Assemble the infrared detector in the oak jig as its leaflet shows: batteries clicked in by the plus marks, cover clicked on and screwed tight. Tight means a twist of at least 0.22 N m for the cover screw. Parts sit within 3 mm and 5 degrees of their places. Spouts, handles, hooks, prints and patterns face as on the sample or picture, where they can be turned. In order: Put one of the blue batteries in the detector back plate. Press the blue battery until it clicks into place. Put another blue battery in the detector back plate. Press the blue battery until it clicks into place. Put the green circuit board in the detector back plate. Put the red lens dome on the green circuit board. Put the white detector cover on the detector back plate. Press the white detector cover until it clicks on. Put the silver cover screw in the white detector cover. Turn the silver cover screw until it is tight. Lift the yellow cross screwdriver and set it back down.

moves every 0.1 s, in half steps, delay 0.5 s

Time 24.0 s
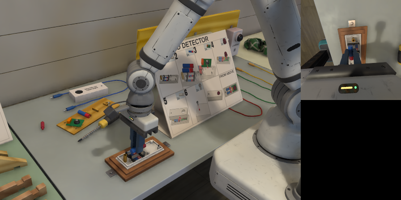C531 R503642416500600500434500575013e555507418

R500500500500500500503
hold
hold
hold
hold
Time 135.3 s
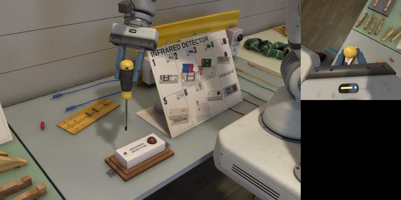C531 R495583413487586450404501526033e576478427

hold
R498504506501508496500
R497512515501520488500
R494524528502536477500
R493534537504550468500
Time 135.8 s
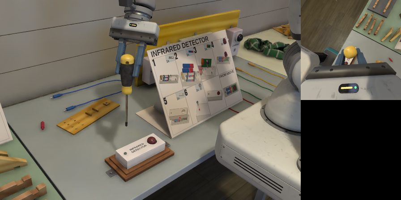C531 R495581413487586450404501526033e575475427

R491540543506560462500
R491542543507562460500
R493542544507564460500
R493542544507564460500
R493542544507564460500
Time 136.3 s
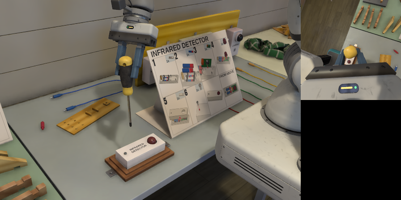C531 R494585418489588454411512544033e573476428

R491542543506564462500
R492540541504564461500
R494540542505564459500
R494540542507564460500
R492540541507564460500
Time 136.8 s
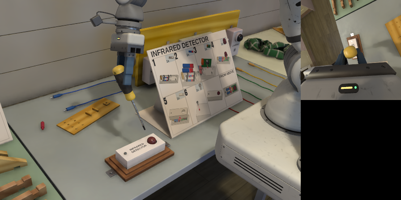C531 R492596429498593463458533585033e562481432

R493540540506562462500
R493540540504564461500
R492540539500566463500
R490542537495566466500
R489542539490566470500
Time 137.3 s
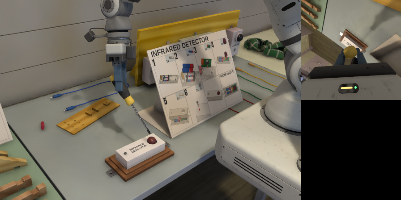C531 R490607441512593466525531592033e550490438

R486544539483568475500
R483544537477568481500
R482542534473568486500
R480542535471568492500
R478542536470568498500
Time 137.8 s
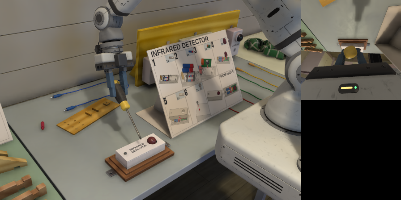C531 R487619451520587455579513559033e539502449

R480542537468566499500
R481544536471560499500
R486552527478546499500
R491558516487528501500
R495552506494514501500
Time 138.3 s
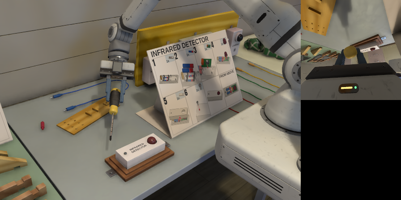C531 R482630460495572431600505499033e536516465

R499540502
R501520498
hold
hold
hold
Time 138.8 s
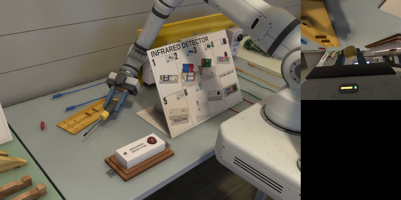C531 R478645467465557426590500457033e536532480

R500500500
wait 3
R502506501497500500500
R503514500497502500500
R503520500
R502518501
R502516501
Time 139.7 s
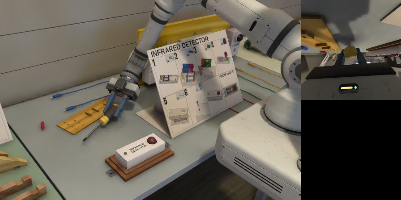C531 R478648467464558426590500457033e535534480

R500512500
R500508500
R500506500502500497513
hold
R500506500503500500500
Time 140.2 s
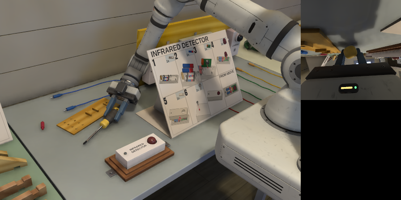C531 R478652468464557426590500456033e535537481

hold
hold
hold
hold
R501486498
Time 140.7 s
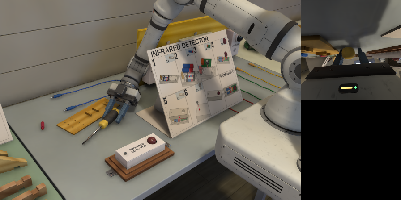C531 R479653468464557426590499456046e534539482

R501468498
R500448500
R500436500500500500534
R500428500
R501426498
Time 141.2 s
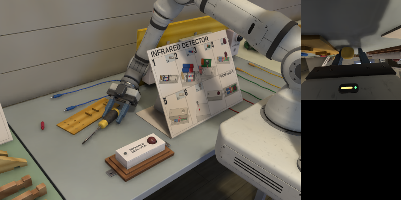C531 R479653468464557426590500456046e534539481

R500418500
R500414500
R500430500
R500456500
R499480502
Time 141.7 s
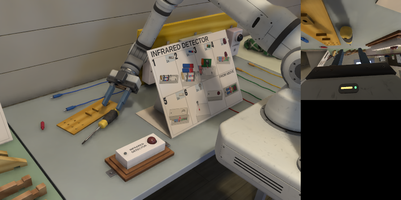C531 R478638468464557427590500456051e538528479

hold
hold
hold
hold
hold
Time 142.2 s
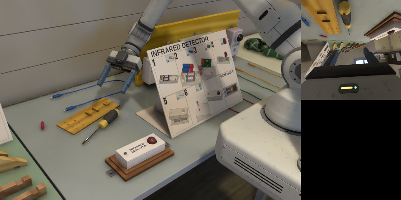C531 R478621468464557427590500456080e543515474

hold
hold
hold
hold
hold
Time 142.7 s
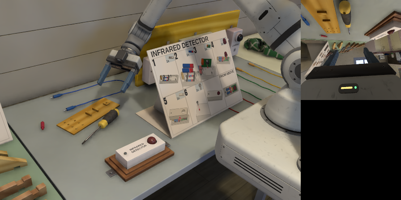C531 R478621468464557426590500456080e544514474

hold
hold
hold
hold
hold
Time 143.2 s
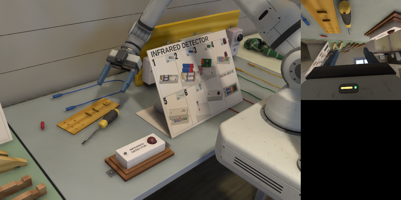C531 R478621468464557426590500456080e544514474

done
